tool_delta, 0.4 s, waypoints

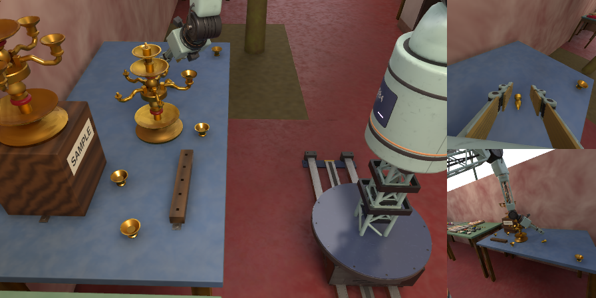R -206 644 1243, -43 66 62, 82 -1 57, 52. Base. Camera 784, 0 67 74, 100 0 0

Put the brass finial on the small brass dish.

R447496589514518491500 B500500500
